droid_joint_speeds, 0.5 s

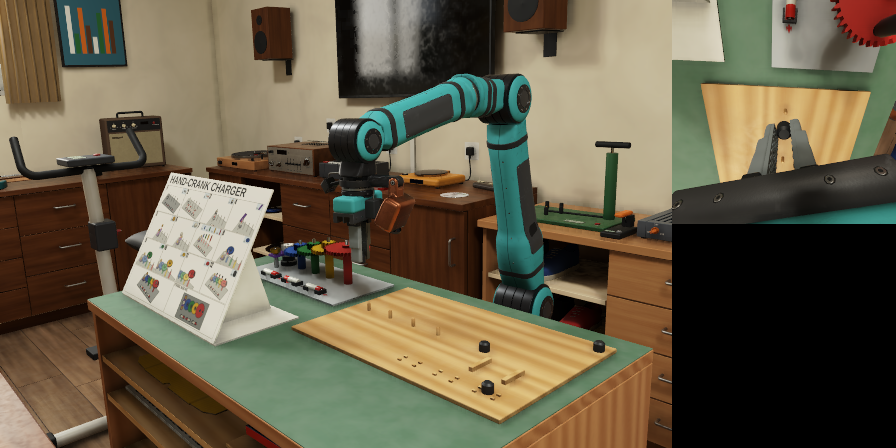R joints -9 8 92 1 79 -100, 733 114 122, 0 1 -100, -94 -33 0, 17. Camera 1467 1043 446, -58 -79 -22, -80 60 -4

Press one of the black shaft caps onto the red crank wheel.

[0.34, -0.22, 0.14, 0.00, 0.08, -0.34, 1.00]
